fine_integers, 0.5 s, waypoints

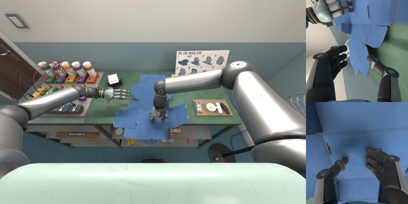R 450 -37 21, 0 1 -100, 1 100 1, 44, tips 0 -32 145, 23 31 147, 0 30 147, -23 30 147. L 590 192 99, 12 -93 -34, 35 36 -87, 51, tips 0 35 145, 23 -33 147, 0 -33 147, -23 -32 147. Base. Head 0 54. Camera 126 1 683, 58 0 -81, 0 -100 0
44990,-3731,2072,-82,-31401,-90,4427,0,-3168,14505,2303,3082,14683,0,3029,14683,-2303,3027,14679,59039,19229,9947,3194,23300,-15969,5055,0,3508,14495,2303,-3273,14658,0,-3318,14671,-2303,-3244,14673,0,0,0,-13,9494

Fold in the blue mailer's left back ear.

44976,-3632,1370,-105,-31361,-35,4930,0,-3004,14487,2303,3428,14748,0,3618,14787,-2303,3617,14783,62647,19609,7640,432,22360,-17718,5052,0,3494,14502,2303,-3255,14666,0,-3254,14684,-2303,-3280,14679,21,4,0,-16,9490
